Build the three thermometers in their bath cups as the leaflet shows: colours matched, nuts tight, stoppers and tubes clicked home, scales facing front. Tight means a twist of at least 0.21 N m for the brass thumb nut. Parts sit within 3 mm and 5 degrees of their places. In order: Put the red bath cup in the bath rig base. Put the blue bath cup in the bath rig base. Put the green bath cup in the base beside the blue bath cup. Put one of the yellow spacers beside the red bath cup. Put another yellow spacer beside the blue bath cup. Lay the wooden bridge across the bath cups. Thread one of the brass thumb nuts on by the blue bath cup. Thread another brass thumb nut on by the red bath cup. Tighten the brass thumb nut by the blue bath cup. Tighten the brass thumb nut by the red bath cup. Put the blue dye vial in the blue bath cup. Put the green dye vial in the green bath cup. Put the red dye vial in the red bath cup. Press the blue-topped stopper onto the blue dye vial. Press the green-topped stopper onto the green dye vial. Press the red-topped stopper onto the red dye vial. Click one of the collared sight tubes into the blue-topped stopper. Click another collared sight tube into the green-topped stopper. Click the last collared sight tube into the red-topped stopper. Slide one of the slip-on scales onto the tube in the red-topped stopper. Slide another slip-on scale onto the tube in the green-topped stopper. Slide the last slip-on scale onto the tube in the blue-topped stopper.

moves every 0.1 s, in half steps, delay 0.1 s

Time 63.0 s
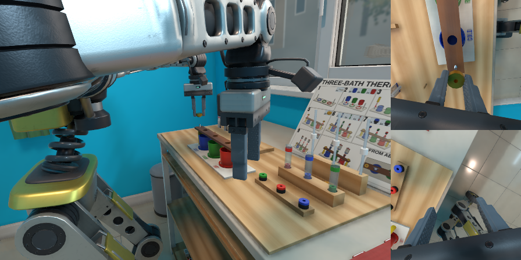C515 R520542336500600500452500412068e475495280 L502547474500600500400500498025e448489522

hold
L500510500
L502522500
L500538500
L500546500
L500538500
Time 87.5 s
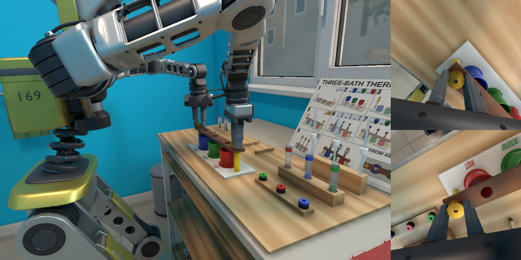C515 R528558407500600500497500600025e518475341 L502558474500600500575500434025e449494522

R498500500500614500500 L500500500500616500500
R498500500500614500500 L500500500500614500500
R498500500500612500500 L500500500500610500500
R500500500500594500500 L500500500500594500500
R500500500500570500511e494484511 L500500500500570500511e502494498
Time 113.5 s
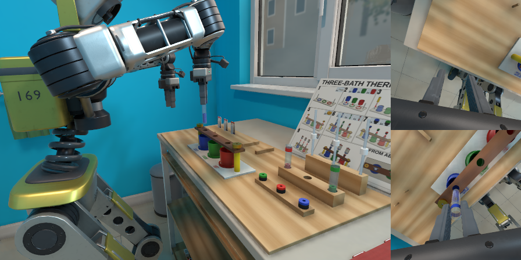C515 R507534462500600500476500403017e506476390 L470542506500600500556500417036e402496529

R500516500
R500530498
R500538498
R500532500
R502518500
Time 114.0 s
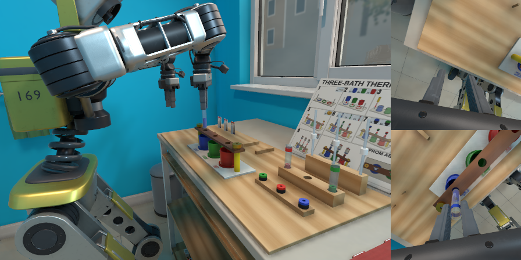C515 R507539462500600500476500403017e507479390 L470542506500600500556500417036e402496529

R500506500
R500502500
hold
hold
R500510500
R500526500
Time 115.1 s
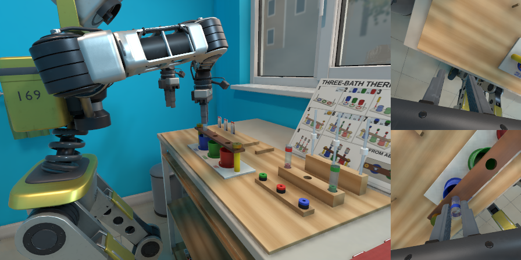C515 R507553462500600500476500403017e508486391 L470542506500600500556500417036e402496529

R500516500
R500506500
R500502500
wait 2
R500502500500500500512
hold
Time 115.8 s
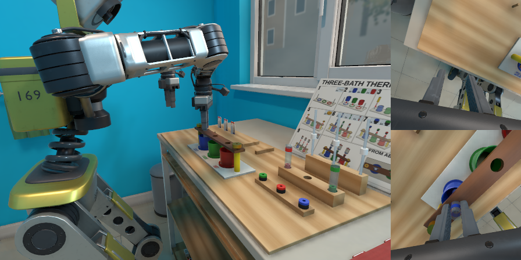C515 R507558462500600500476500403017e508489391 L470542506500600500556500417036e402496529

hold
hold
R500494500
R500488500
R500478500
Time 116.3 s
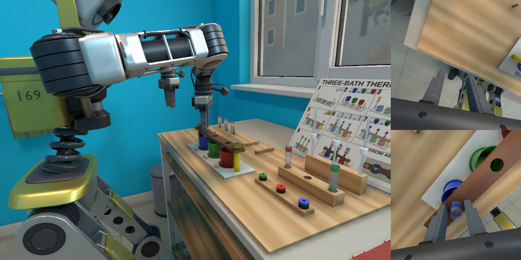C515 R507557462500600500476500403029e508488391 L470542506500600500556500417036e402496529

R500466500
R505452493
R512440481
R530440459500500500509
R548454430e528464431
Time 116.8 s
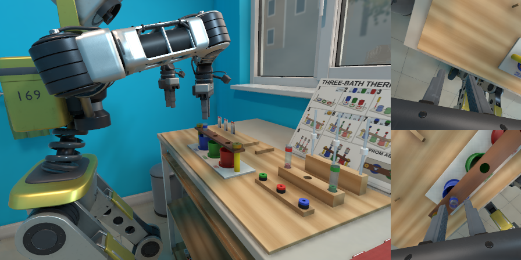C515 R509545459500600500476500403029e509483388 L470542506500600500556500417036e402496529

R565474410
R569490403
R569502401
R569508401
R569510401
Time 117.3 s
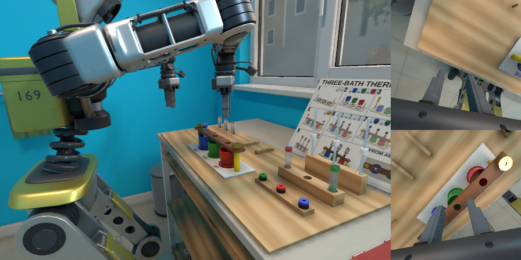C515 R527541434500600501476500403038e517478365 L470542506500600500556500417036e402496529

R569510401
R569512401e502504422
R569512401
R569510403
R569510403
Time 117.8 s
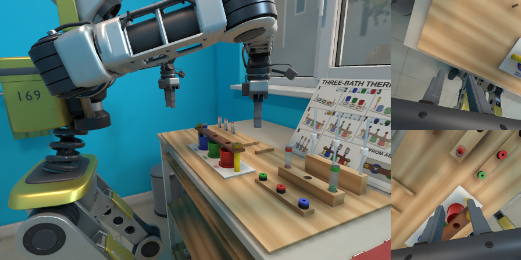C515 R546544407500600500476500403038e520480342 L470542506500600500556500417036e402496529

R567510402
R569510401
R569512401
R569516403
R561520411e495512478
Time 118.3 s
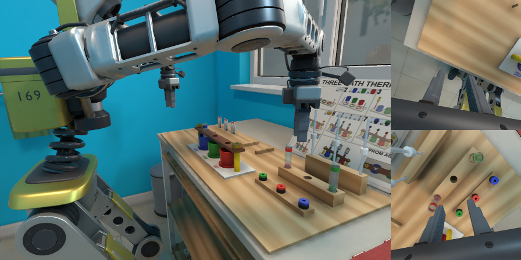C515 R565547380500600500476500403038e517485327 L470542506500600500556500417036e402496529

R552522428
R538522449
R522522471
R511516485
hold
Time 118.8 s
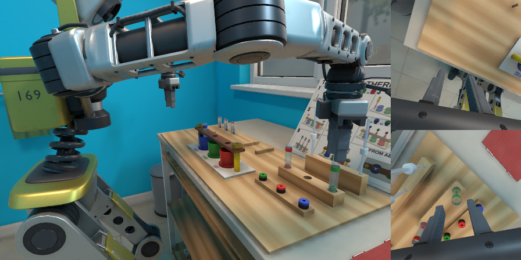C515 R576552365500600500476500403038e517489324 L470542506500600500556500417036e402496529

hold
hold
hold
R498510500
R498522500
R500532500
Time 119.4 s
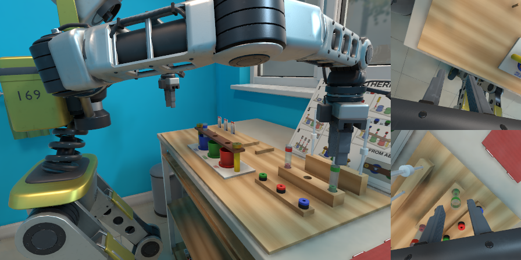C515 R576554365500600500476500403038e517489324 L470542506500600500556500417036e402496529

R500532500
R500526500
R500514502
hold
hold
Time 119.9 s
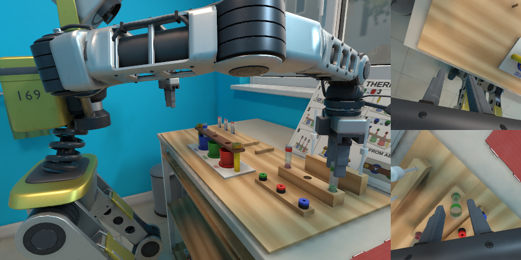C515 R576561365500600500476500403038e518492325 L470542506500600500556500417036e402496529

R500500500500500500474
hold
hold
hold
R500500500500500500493
R500500500500500500504
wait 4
R500486500
R500470500
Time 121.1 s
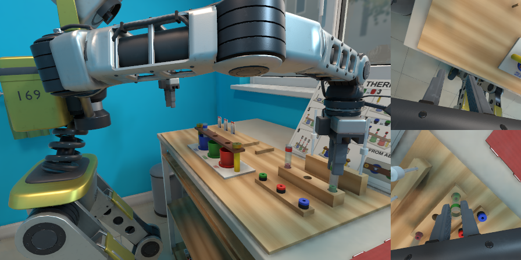C515 R576561365500600500476500403017e518493325 L470542506500600500556500417036e402496529

R500448500
R495432505
R476430530
R455438557
R439454577e499466513
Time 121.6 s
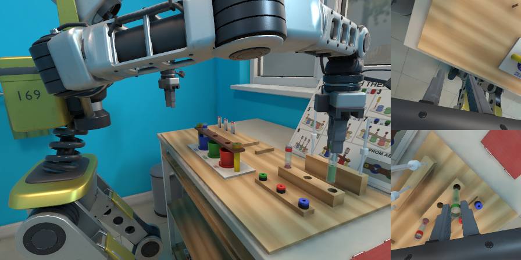C515 R574547368500600500476500403017e517486324 L470542506500600500556500417036e402496529

R431468588e500470520
R429478591e504476528
R429480591
R427482591
R427484591
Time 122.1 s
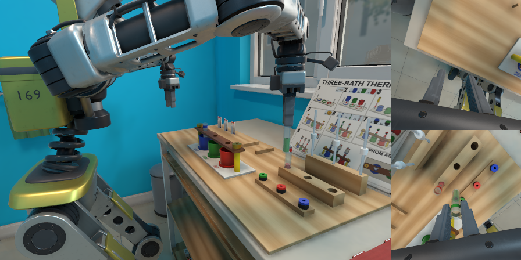C515 R555538391500600500476500403017e517479330 L470542506500600500556500417036e402495529

R427484591
R427484591
R427482591e499476570
R429484591
R427486591
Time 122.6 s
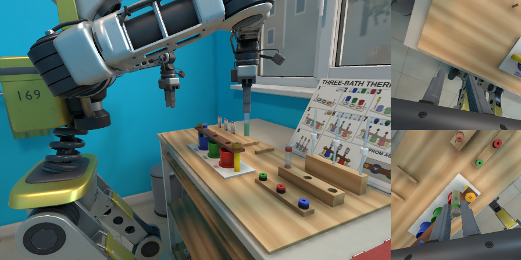C515 R535533416500600500476500403017e518474346 L470542506500600500556500417036e402496529

R429490591
R439496579
R452504561
R468512540
R482514522
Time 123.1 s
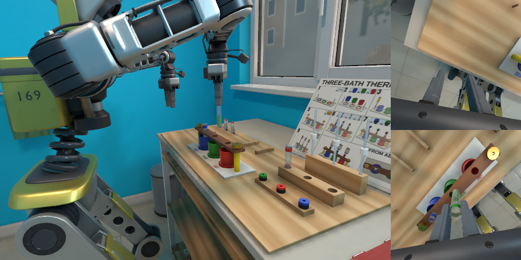C515 R518531438500600500476500403017e515472366 L470542506500600500556500417036e402496529

R494510509
R498504502
hold
hold
hold
R500508500
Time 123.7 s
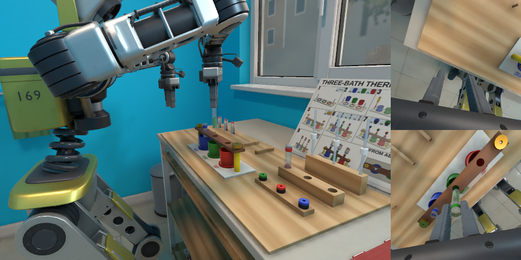C515 R515534441500600500476500403017e515473369 L470542506500600500556500417036e402496529

R502516500
R500530500
R500536500
R500530500
R500518500
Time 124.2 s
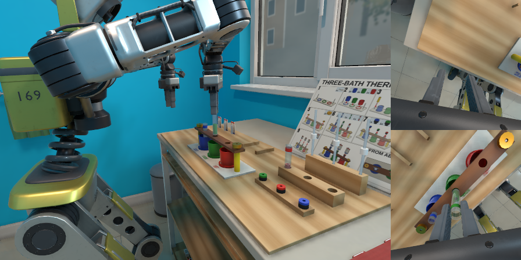C515 R515540441500600500476500403017e516476369 L470542506500600500556500417036e402496529

R500508500
hold
hold
R500512500
R500526500e501504504
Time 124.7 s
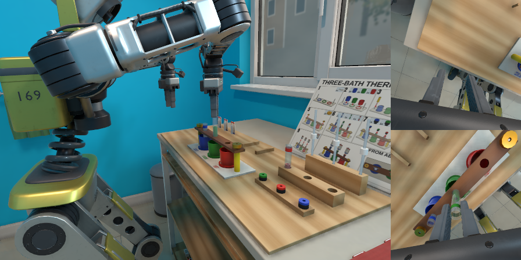C515 R515542441500600500476500403017e516477369 L470542506500600500556500417036e402496529

R500542500
R500552500
R500554500
R500546500
R500532500 L500500500
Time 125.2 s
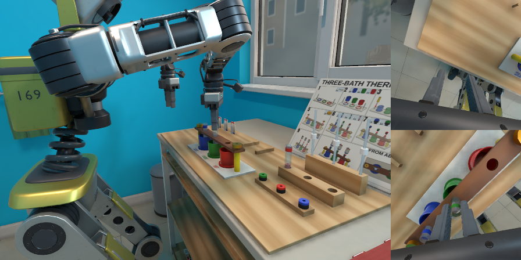C515 R515554441500600500477500403017e517482371 L470542506500600500556500417036e402496529

R500518500
hold
R500502500
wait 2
R500502500500500500512
hold
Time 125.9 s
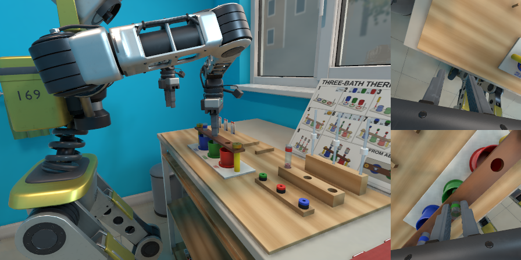C515 R515558441500600500476500403017e517484371 L470542506500600500556500417036e402496529

hold
hold
R500494500
R500488500
R500478500
R500468500
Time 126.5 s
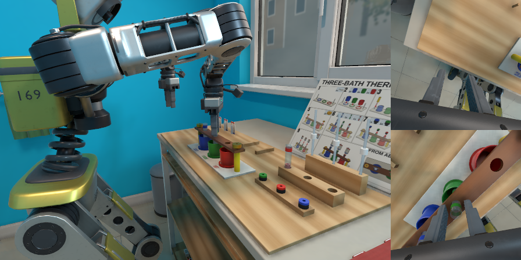C515 R515557441500600500476500403029e517484371 L470542506500600500556500417036e402496529

R507454494
R517440484
R538442465500500500509
R564460443
R581480428
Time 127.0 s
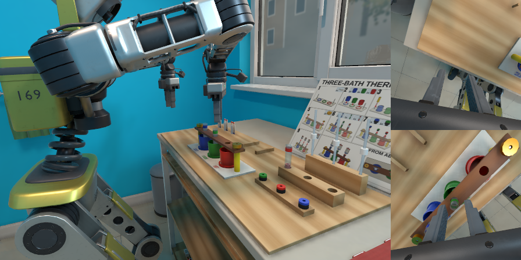C515 R520544437500600500476500403038e517478366 L470542506500600500556500417036e402495529

R587498420
R587512420e505508440
R586518422
R586520422
R585524420
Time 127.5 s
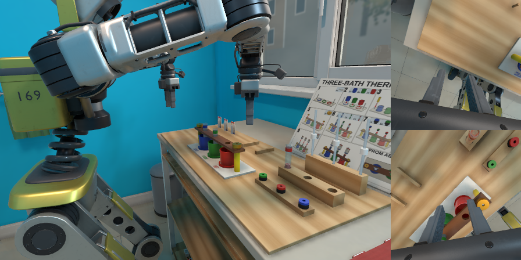C515 R543543416500600500476500403038e520479348 L470542506500600500556500417036e402496529

R577526428
R564528443
R545528460
R528524476
R514518489
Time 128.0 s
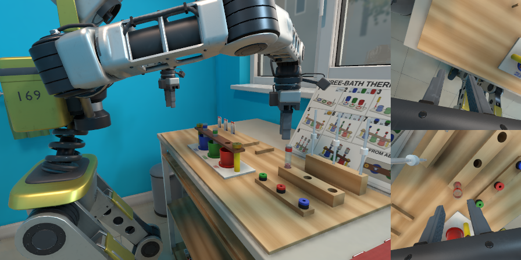C515 R561551399500600500476500403038e520486340 L470542506500600500556500417036e402496529

hold
hold
hold
hold
R500510500
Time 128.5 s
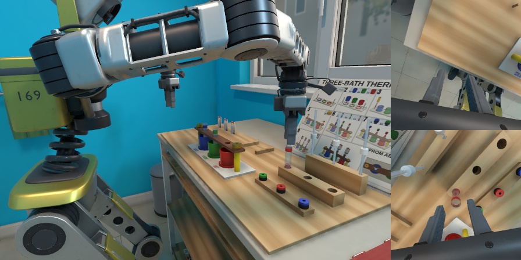C515 R563553398500600500476500403038e521487340 L470542506500600500556500417036e402496529

R498522500
R498532500
R500534500
R500524500
R500514500
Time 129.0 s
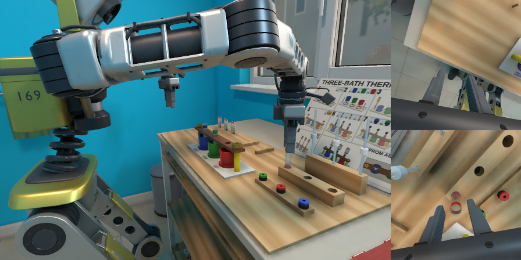C515 R563560398500600500476500403038e521490341 L470542506500600500556500417036e402496529

hold
hold
R500500500500500500474
hold
hold
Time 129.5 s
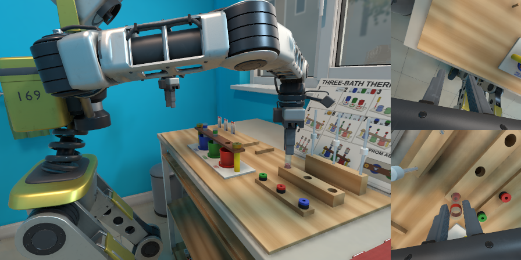C515 R563561398500600500476500403017e521491341 L470542506500600500556500417036e402496529

hold
hold
R500500500500500500493
R500500500500500500504
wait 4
R500486500
R500468500
R500446500
R495432503
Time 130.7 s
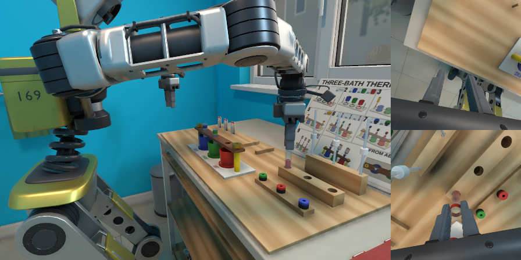C515 R563556398500600500476500403017e521489340 L470542506500600500556500417036e402496529

R469424517e493456497
R440426533e489448498
R418440546
R405454555
R398462557
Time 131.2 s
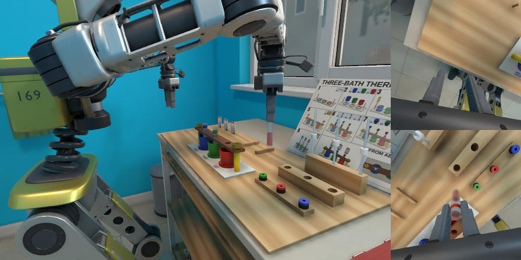C515 R549538406501600500476500403017e519478340 L470542506500600500556500417036e402496529

R400468556
R412478549
R429490540
R453504527
R473512516
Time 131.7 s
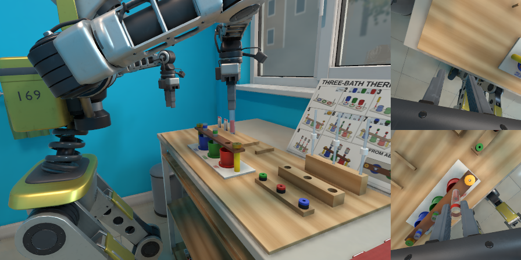C515 R525532418501600500476500403017e517471346 L470542506500600500556500417036e402496529

R489510506
hold
hold
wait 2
R502508500
R502518500
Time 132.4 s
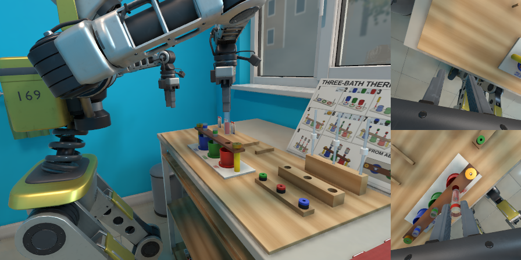C515 R523533420500600500476500403017e517472348 L470542506500600500556500417036e402496529

R500530500
R500538500
R500532500e503508503
R500518500
R500506500
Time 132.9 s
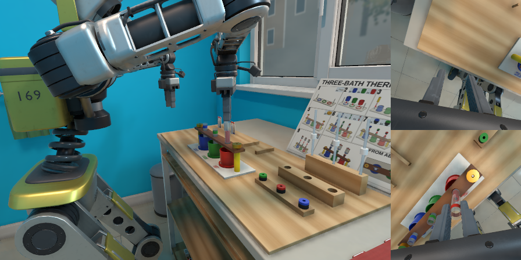C515 R523541420500600500476500403017e518475349 L470542506500600500556500417036e402496529

hold
hold
R500512500
R500526500
R500542500
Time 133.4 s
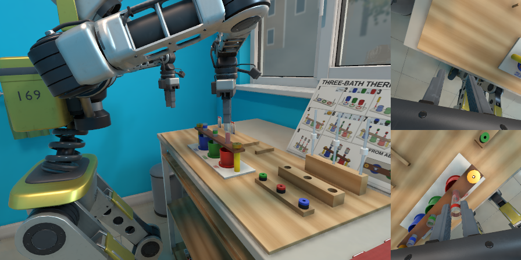C515 R523543420500600500476500403017e519475349 L470542506500600500556500417036e402496529

R500554500
R500554500
R500546500
R500532500
R500518500
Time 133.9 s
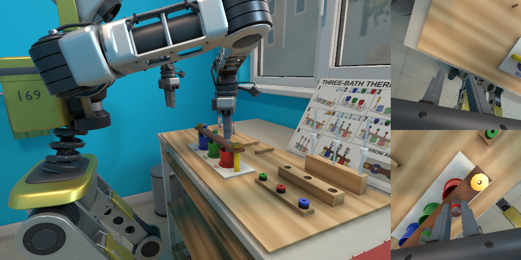C515 R523556420500600500476500403017e520482350 L470542506500600500556500417036e402496529

hold
hold
R500502500500500500512
hold
hold
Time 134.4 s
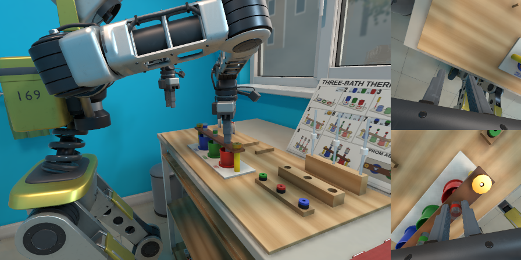C515 R523558420500600500476500403029e521483350 L470542506500600500556500417036e402496529

hold
R500498500 L498500500
R500492500 L490504508500494500500
R500484500 L479508515500488500500
R500472500 L466512524500482500500
R502458498 L456514532500476500500
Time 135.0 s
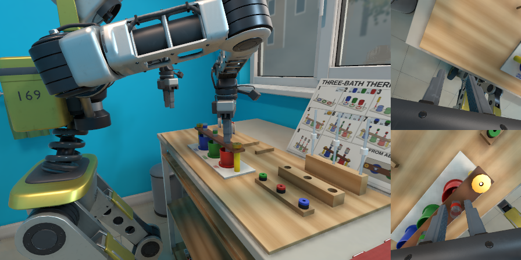C515 R523557420500600500476500403029e520482350 L468543508500600500559500420036e399496528

R503440493 L454516532500478500500
R509428484500500500509e490462480 L457514528500484500500
R524436452e488466452 L468510521
R542458419 L481506514
R550496401 L491504506
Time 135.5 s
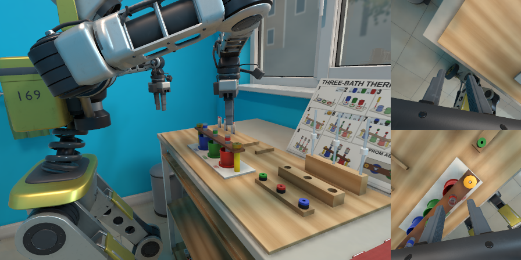C515 R526541415501600500476500403038e518475343 L456547515500600500572500430036e385499524

R554530398
R552548401 L500500500
R550556401e483532432
R550558401e481528439
R551558403 Le502508500
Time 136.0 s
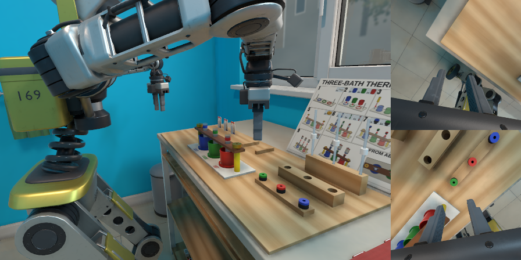C515 R540548388500600500476500403038e515481321 L455547516500600500571500430036e384499523

R549560404
R548562408
R541558422
R530550440
R519538463
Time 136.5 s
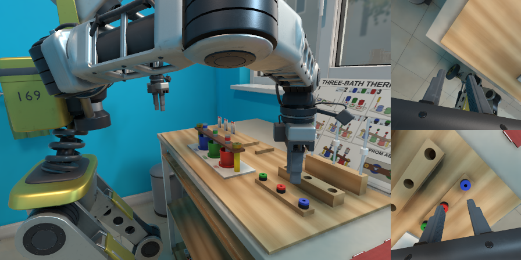C515 R553564363500600500476500403038e509490309 L455547516500600500571500430036e384501523

R510528481
R505516493
hold
hold
hold
hold
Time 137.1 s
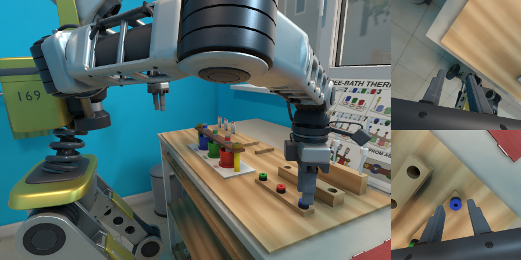C515 R556571357500600500476500403038e509493307 L455547516500600500571500430036e384500523

R500514500
R500528500
R500526500e506502509
R500516500e503496505
Re500500500
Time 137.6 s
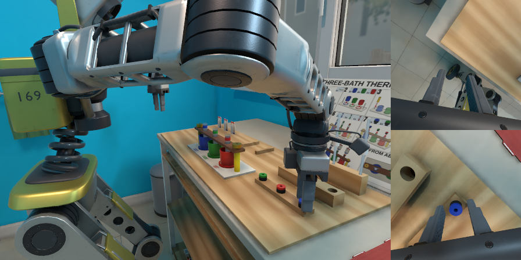C515 R556575357500600500476500403038e510494308 L455547516500600500571500430036e384501523

hold
hold
R500500500500500500474
hold
hold
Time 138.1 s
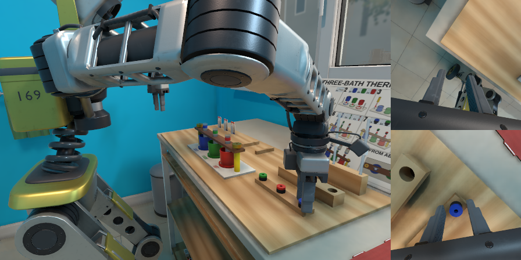C515 R556576357500600500476500403022e510494309 L455547516500600500571500430036e384500523

hold
hold
hold
R500494500500500500493
R500488500500500500504
R500478500
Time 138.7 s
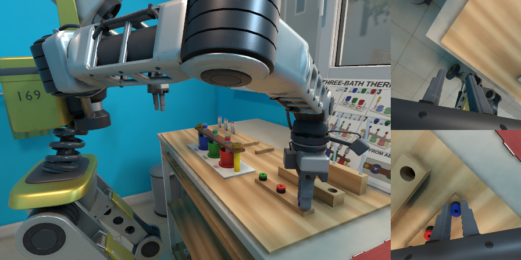C515 R556575357500600500476500403017e510494308 L455547516500600500571500430036e384500523

R500468500
R496454509
R489440523
R476434552
R464436579
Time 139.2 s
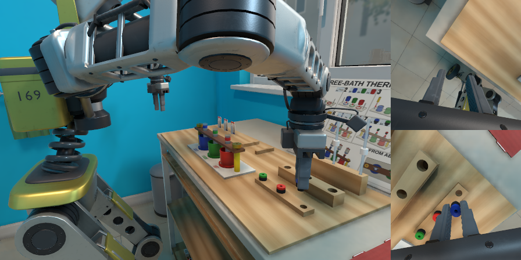C515 R554563361501600500476501403016e509490307 L455547516500600500571500430036e384500523

R457448595e522468544
R452462602e527470558
R451472607
R452478609
R451480607
